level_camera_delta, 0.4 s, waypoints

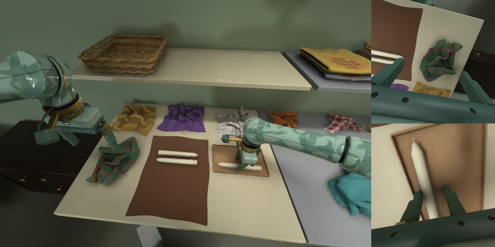R 228 561 311, 0 100 0, 9 0 100, 43. L -266 340 252, 0 100 1, -99 0 11, 110. Base. Head 6 46. Camera 1406, 0 72 70, 100 0 0

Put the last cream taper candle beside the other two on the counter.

R500510501500500500500 L500500500
